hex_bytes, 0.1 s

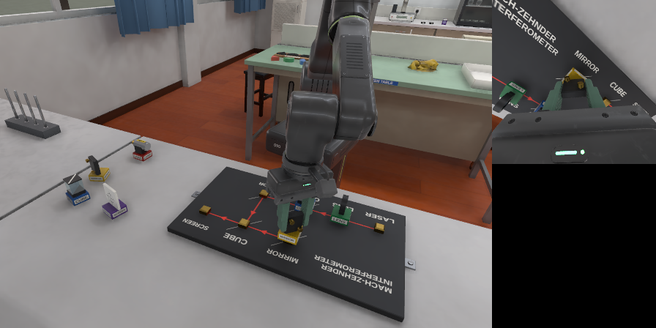R 105 411 447, 0 100 0, -94 0 -35, 38. Camera 486, 1 53 85, 100 -3 0

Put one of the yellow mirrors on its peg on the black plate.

7FF7FE81D800800800B61
